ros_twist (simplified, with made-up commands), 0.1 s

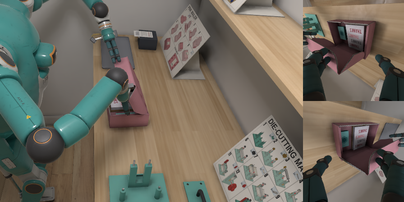R 451 -163 1000, 23 59 -78, -14 81 57, 110, tips 0 -64 146, 12 65 146, -12 63 146. L 444 106 997, 29 -57 -77, 9 81 -57, 113, tips 0 64 146, 12 -69 146, -12 -65 146. Base. Camera 292 -1074 1723, 22 75 -62, 97 -18 13

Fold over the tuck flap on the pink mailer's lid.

right_twist: {linear: {x: 0.046, y: 0.012, z: 0.036}, angular: {x: 0.49, y: 0.06, z: 0.22}}
right_gripper: {position: 0.107}
right_thumb: {thumb_x: 0.000, thumb_y: 0.000, thumb_z: 0.000}
right_index: {index_x: 0.000, index_y: 0.000, index_z: 0.000}
right_middle: {middle_x: 0.000, middle_y: 0.000, middle_z: 0.000}
left_twist: {linear: {x: 0.042, y: -0.004, z: 0.038}, angular: {x: -0.42, y: -0.06, z: -0.22}}
left_gripper: {position: 0.109}
left_thumb: {thumb_x: 0.000, thumb_y: 0.000, thumb_z: 0.000}
left_index: {index_x: 0.000, index_y: 0.015, index_z: 0.004}
left_middle: {middle_x: 0.000, middle_y: 0.014, middle_z: 0.003}
cmd_vel: {linear: {x: 0.000, y: 0.000}, angular: {z: 0.00}}
